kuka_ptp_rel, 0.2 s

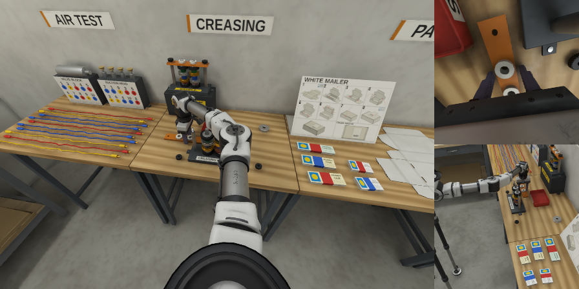R joints 4 87 -94 53 90 -84 -40, 866 253 864, 0 1 -100, -100 3 0, 54. Torso joints 663. Base. Head 8 45. Camera 251 11 1457, 70 10 -71, 14 -99 0

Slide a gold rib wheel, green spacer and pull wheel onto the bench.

PTP_REL {A1 0.78, A2 1.66, A3 1.35, A4 1.33, A5 0.44, A6 -2.08, A7 0.20}
GRIP(67.7)
